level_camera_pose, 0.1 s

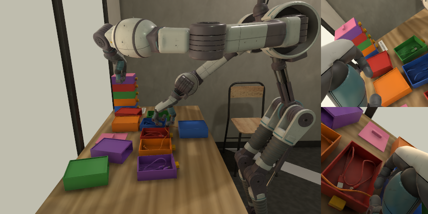R 7 456 1085, 1 100 1, -100 1 4, 6, tips 24 39 133, 26 76 135, 9 55 93. L -203 205 1063, 0 100 0, -4 0 -100, 24, tips 24 -27 133, 25 -89 136, 9 -54 93. Base. Camera 509, -1 31 95, 100 3 0
R502614521501600501400501504006t500500500i500500500m500500500 L449551516500600500496500400024t500500500i500500500m500500500 B500500500

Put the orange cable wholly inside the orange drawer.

R502617521501600501400501504005t500501499i500497499m500500497 Lt500501500
